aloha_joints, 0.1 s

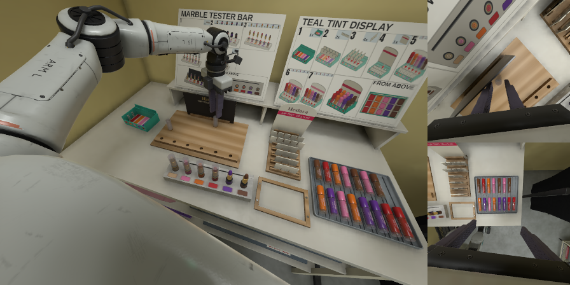R joints 124 58 -99 100 -68 107 -136, 420 -310 1131, 0 0 -100, 0 -100 0, 128. L joints 103 31 -115 62 -71 79 0, 593 269 941, 0 0 -100, -45 -89 0, 34. Torso joints 370. Base. Head 28 49. Camera 138 36 1335, 57 31 -76, 47 -88 0
[1.798, 0.542, -2.011, 1.080, -1.242, 1.385, -0.002, 0.27, 2.172, 1.010, -1.720, 1.739, -1.190, 1.870, -2.378, 1.00, 0.370, 0.000, 0.000, 0.000, 0.489, 0.862]

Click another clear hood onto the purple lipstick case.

[1.784, 0.539, -2.012, 1.072, -1.247, 1.374, -0.006, 0.27, 2.171, 1.009, -1.720, 1.738, -1.190, 1.870, -2.378, 1.00, 0.370, 0.000, 0.000, 0.000, 0.489, 0.862]
